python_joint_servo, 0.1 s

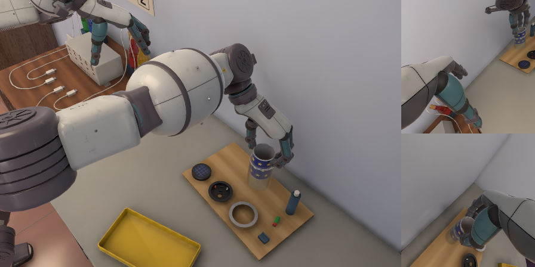R joints -33 143 58 72 74 -79 96, 953 -397 147, -1 0 -100, 49 -87 0, 50, tips 22 21 153, 30 92 154, 6 92 154. L joints 116 23 -55 116 53 -115 70, 693 -26 275, 0 0 -100, -100 0 0, 119, tips 21 14 152, 30 -130 154, 6 -130 154. Torso joints 280. Camera 588 -840 809, 26 62 -74, 92 -39 0
right.servo_j([-0.578, 2.487, 1.014, 1.257, 1.296, -1.385, 1.668])
right.gripper.move(0.050)
right.move_thumb(0.022, 0.021, 0.153)
right.move_index(0.030, 0.092, 0.154)
right.move_middle(0.006, 0.092, 0.154)
left.servo_j([2.019, 0.400, -0.969, 2.017, 0.919, -2.010, 1.229])
left.gripper.move(0.119)
left.move_thumb(0.021, 0.014, 0.152)
left.move_index(0.030, -0.130, 0.154)
left.move_middle(0.006, -0.130, 0.154)
torso.move(0.280)

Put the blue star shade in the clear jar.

right.servo_j([-0.588, 2.488, 1.009, 1.257, 1.292, -1.375, 1.677])
right.gripper.move(0.035)
right.move_thumb(0.022, 0.023, 0.153)
right.move_index(0.030, 0.090, 0.154)
right.move_middle(0.006, 0.091, 0.154)
